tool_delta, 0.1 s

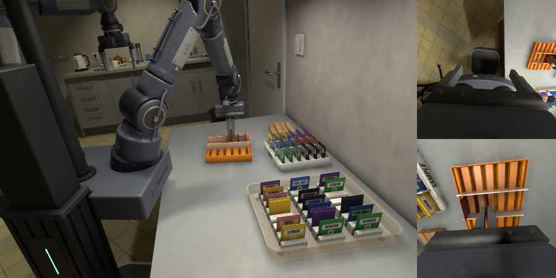R 50 412 949, 0 100 -1, -100 0 9, 5. L -368 119 1043, 0 100 0, 99 0 -14, 110. Base. Camera 500, -4 41 91, 99 11 0

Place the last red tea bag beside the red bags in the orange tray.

R500500514500500500501 L500500500500500500500 B500500500
